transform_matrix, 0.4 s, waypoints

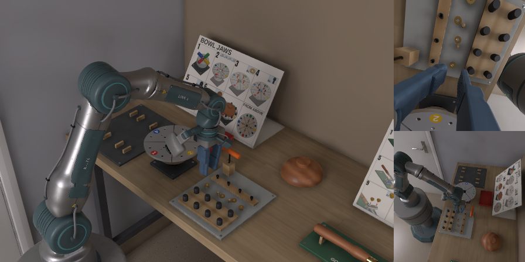R 349 -374 84, -6 5 -100, -74 67 8, 24. Base. Camera -977 -443 1202, 81 6 -59, 6 -100 -1
matrix: -0.671 -0.739 -0.060 0.349 -0.741 0.669 0.051 -0.374 0.003 0.079 -0.997 0.084; gripper: 0.024
base: 0.000 0.000 0.000

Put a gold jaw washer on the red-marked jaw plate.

matrix: -0.671 -0.739 -0.061 0.351 -0.741 0.669 0.053 -0.374 0.002 0.080 -0.997 0.009
